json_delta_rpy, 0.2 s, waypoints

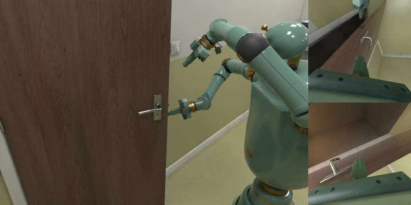R 482 -371 917, 96 10 -27, -28 11 -95, 0. L 423 -227 1259, 60 -22 -77, -5 95 -31, 0. Camera 565 818 1574, 0 -90 -44, -100 0 0

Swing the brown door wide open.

{"right": {"position": {"x": 41.7, "y": -2.7, "z": -17.5}, "rotation": {"roll": -0.4, "pitch": 0.6, "yaw": 8.0}}, "left": {"position": {"x": 0.7, "y": 0.1, "z": -0.1}}}
